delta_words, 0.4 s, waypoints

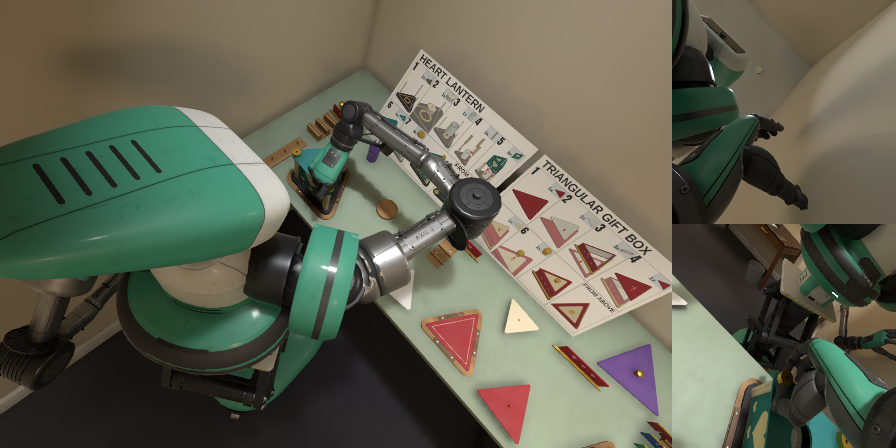R 61 814 441, -1 100 -1, -58 -2 -82, 8, tips 18 30 106, 18 62 108, 6 45 64, -10 43 57, -22 41 52. L -416 705 424, -52 -54 66, -60 78 17, 96, tips 15 12 123, 21 -106 124, 4 -106 125, -13 -107 122, -28 -104 102. Base. Camera 945, 9 92 39, 99 -10 0

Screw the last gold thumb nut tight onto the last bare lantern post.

R up 1 tipaway 0 close 3t500501499i500501499m500500502r500500501l501499501 L right 0t500500500 B500500500
